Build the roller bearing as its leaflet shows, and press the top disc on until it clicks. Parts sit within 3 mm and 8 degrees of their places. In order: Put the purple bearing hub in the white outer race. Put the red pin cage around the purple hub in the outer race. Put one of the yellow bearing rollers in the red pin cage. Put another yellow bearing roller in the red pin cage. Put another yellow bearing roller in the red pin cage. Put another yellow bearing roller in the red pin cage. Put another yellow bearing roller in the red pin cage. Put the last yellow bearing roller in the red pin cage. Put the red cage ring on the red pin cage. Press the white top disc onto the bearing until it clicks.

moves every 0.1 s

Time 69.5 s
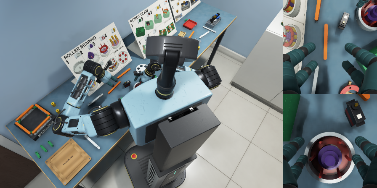C557 R497745424457590492481500598084t519450631i519550631m481549631r481451631e594713414 L453725419523591533582500442048t519532631i519468631m481469631r481531631e413701335

Rr500501500
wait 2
R501489500 L490500494500497500500t500495500i500505500m500505500r500495500
R502478501e496498504 L477502489500494500500
R508464508500502500500e498494508 L460504482500490500500i500505500m500505500r500495500
R514457515500505499500 L448505477500489500500t500495500i500505500m500505500r500496500
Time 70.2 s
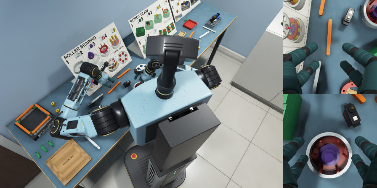C557 R498740425457590492482500598084t519450631i519550631m481549631r481451631e593712415 L447726417522591535585500447039t519528631i519472631m481473631r481527631e411700329

R524459526500509499500 L441505474500489500500t500498500i500503500r500496499
R531465534500511499500 L438504473500490500500t500491498i500514497m500514497r500485496
R537475540500513499500 L436503474500491500500t500497500i500505499m500505499r500494499
R540482544500514499500e525484502 L436502475500493501500t500491498i500513496m500512496r500488496
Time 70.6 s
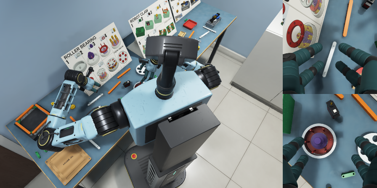C557 R506728435457590497493500600084t519450631i519550631m481549631r481451631e599707419 L427727408518591537591499458023t519521630i519481630m481483630r481517629e406691313

R541489546500515498500e525485499 L434502478500495501500t500503501i500495501m500494501r500507501
R541494546500515498500e524486497 L434502481500497501500i500494502m500493502r500508502
R538497543500514498500e521487497 L432502486
R534499539501513499500e518489497 L432503489
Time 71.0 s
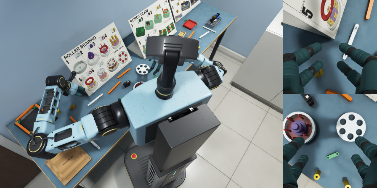C557 R519725451458591504510500600084t519450631i519550631m481549631r481451631e607702418 L405728402516591538592500462029t519523631i519478631m481478631r481522631e405682305

R528500531501510499500e513492497 L431503491
R521500523501508499500 L431503492
R513500513 L432504492500499500500
L434507493501498500500
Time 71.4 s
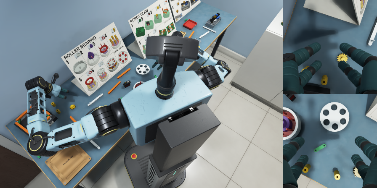C557 R527725460460591508519500598084t519450631i519550631m481549631r481451631e611700417 L382729399517591539592499462031t519524631i519477631m481477631r481523631e404684308

L445518494
L459529495500498501500
L474533497
L486529498
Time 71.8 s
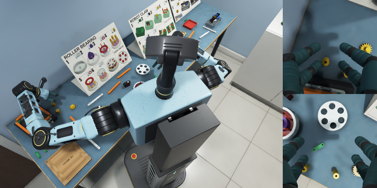C557 R527725460460591509520500598084t519450631i519550631m481549631r481451631e611700417 L366735397517590540593499463031t519524631i519477631m481477631r481524631e404688316

L494519500
L499510500
hold
hold
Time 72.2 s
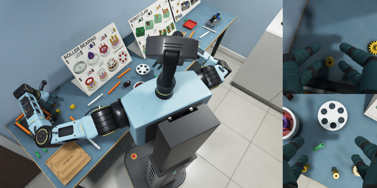C557 R527725460460591509520499598084t519450631i519550631m481549631r481451631e611700417 L364742397516591539593499464031t519524631i519477631m481477631r481524631e405690318

hold
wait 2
L502498500
hold
hold
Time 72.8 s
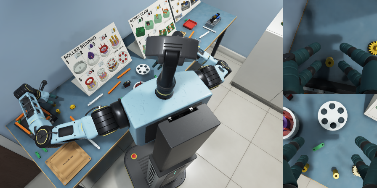C557 R527725460460591509520500598084t519450631i519550631m481549631r481451631e611700417 L364742398515591539593500464031t519524631i519477631m481477631r481524631e405690317

hold
L501506499
L501513499
L501517498
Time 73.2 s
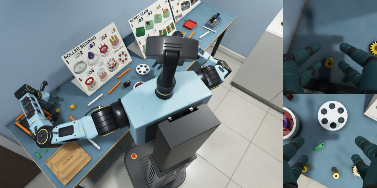C557 R527725460460591509520500598084t519450631i519550631m481549631r481451631e611700417 L364744398516591539593500464031t519524631i519477631m481477631r481524631e405690318

L501516498
L501511498
hold
hold
